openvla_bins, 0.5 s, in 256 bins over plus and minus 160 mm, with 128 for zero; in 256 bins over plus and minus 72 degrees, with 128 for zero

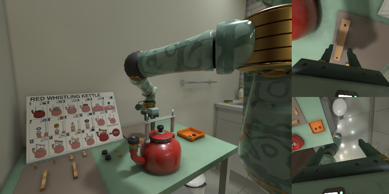R 499 -176 810, -2 99 15, 84 -7 53, 110. L 21 174 735, 1 99 12, -54 -10 83, 46. Base. Camera 345, 0 -99 -13

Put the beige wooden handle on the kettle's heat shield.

128 128 128 128 128 128 255 129 130 128 128 128 128 105 128 128 128
